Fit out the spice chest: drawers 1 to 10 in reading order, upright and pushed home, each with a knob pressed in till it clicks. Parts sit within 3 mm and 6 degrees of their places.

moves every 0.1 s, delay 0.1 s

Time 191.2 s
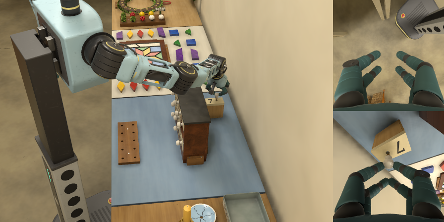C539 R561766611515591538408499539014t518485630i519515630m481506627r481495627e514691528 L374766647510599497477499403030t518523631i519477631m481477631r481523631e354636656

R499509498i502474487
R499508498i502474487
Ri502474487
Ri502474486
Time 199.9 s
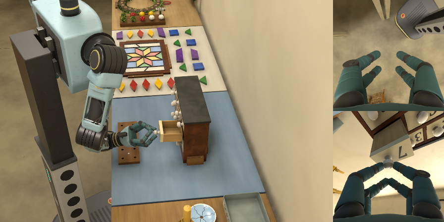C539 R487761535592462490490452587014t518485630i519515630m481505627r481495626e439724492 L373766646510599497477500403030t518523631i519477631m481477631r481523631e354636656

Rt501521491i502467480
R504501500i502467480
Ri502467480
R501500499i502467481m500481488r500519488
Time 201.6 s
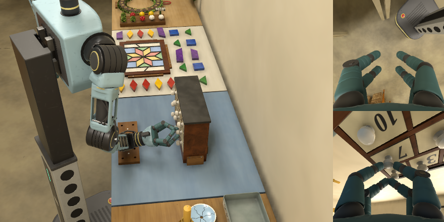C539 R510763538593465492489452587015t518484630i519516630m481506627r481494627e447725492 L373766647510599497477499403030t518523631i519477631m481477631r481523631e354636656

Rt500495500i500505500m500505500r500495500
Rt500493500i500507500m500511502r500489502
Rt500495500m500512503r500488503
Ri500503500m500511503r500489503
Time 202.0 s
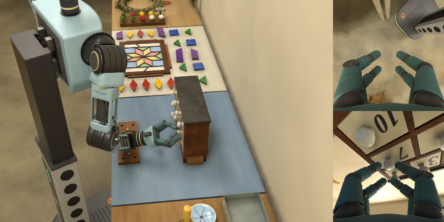C539 R511763538593465492489452587028t518478630i519522631m481514628r481486628e448726492 L374766646510599497477500403030t518523631i519477631m481477631r481523631e354636656

Rr500493502
Rt500500501m500504501
R500501500r500497501
Rm500502501
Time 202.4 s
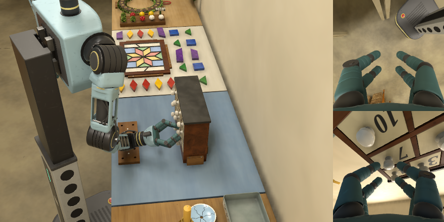C539 R511763538593465492489452587031t518477631i519524631m481522630r481478631e448726492 L373766646510599497477499403030t518523631i519477631m481477631r481523631e354636656

hold
hold
R495500498
R489500497
R482500497
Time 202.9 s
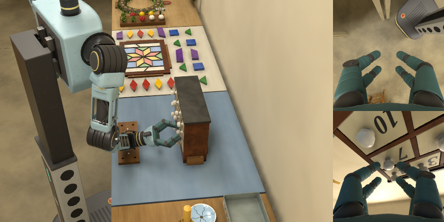C539 R511763538593465492490452587031t518477631i519524631m481524631r481477631e448726492 L374766646510599497477500403030t518523631i519477631m481477631r481523631e354636656

R476499496t500494500i500505501m500505500r500494500
R466498496502502497500t500490500i500509501m500509500r500490500
R458497495503504496500
R455496496503504495500e475496513
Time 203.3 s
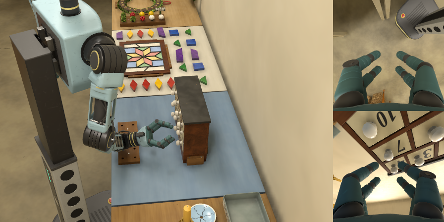C539 R502763537593465492490452587040t518472631i519528631m481528631r481472631e444725492 L373766646510599497477500403030t518523631i519477631m481477631r481523631e354636656

R458496496501504496500e473495511
R465497496e478495508
R474498496500501499500e483495505
R485499497e489496503
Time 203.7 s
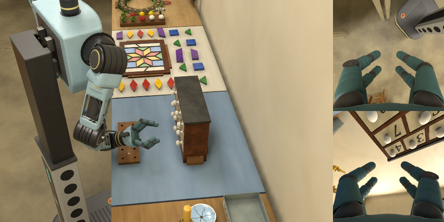C539 R488761536591461487491450586049t518467631i519532632m481532631r481467631e436723495 L373766646510599497477499403030t518523631i519477631m481477631r481523631e354636656

hold
hold
hold
hold
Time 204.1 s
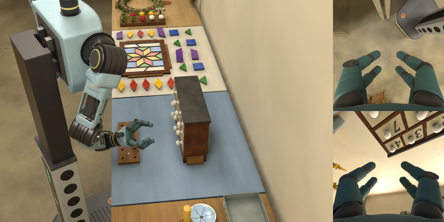C539 R484761535591461487491450586049t518467631i519532632m481532631r481467631e433722496 L373766646510599497477500403030t518523631i519477631m481477631r481523631e354636656

hold
hold
R502500499
hold
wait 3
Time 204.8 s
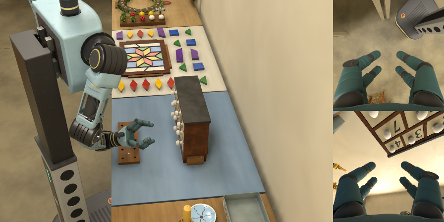C539 R484761535591461487491450586049t518467631i519532632m481532631r481467631e433722496 L373766646510599497477500403030t518523631i519477631m481477631r481523631e354636656

hold
hold
hold
hold
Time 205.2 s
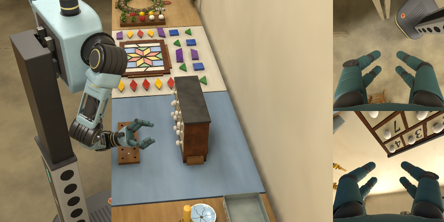C539 R484761535591461487491450586049t518467631i519532632m481532631r481467631e433722496 L373766646510599497477500403030t518523631i519477631m481477631r481523631e354636656

hold
hold
hold
hold
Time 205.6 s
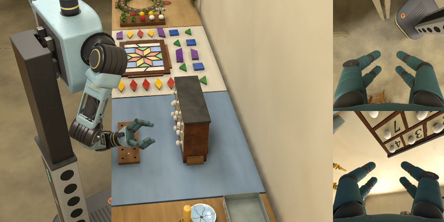C539 R484761535591461487491450586049t518467631i519532632m481532631r481467631e433722496 L373766646510599497477500403030t518523631i519477631m481477631r481523631e354636656

done
